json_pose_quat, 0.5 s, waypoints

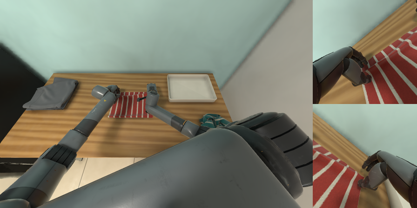R 615 -177 836, 32 -11 -94, 89 -31 34, 39, tips 17 19 123, 26 74 125, 6 75 124, -15 74 121. L 681 73 835, 8 -3 -100, -93 35 -8, 36, tips 17 -21 123, 26 -73 125, 6 -73 125, -15 -73 121. Base. Head -22 58. Camera 115 -26 1487, 49 -20 -85, -38 -93 0
{"right": {"position": [0.615, -0.177, 0.836], "rotation": [0.140, 0.803, 0.570, 0.102], "gripper": 0.039, "thumb": [0.017, 0.019, 0.123], "index": [0.026, 0.074, 0.125], "middle": [0.006, 0.075, 0.124], "ring": [-0.015, 0.074, 0.121]}, "left": {"position": [0.681, 0.073, 0.835], "rotation": [0.025, -0.571, 0.820, -0.033], "gripper": 0.036, "thumb": [0.017, -0.021, 0.123], "index": [0.026, -0.073, 0.125], "middle": [0.006, -0.073, 0.125], "ring": [-0.015, -0.073, 0.121]}, "base": [0.000, 0.000, 0.000], "head": [-0.385, 1.011]}

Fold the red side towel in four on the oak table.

{"right": {"position": [0.614, -0.177, 0.836], "ring": [-0.015, 0.075, 0.121]}, "left": {"position": [0.681, 0.074, 0.827], "gripper": 0.034, "thumb": [0.017, -0.023, 0.123], "index": [0.026, -0.070, 0.125], "middle": [0.006, -0.070, 0.124], "ring": [-0.015, -0.071, 0.121]}, "head": [-0.383, 1.011]}
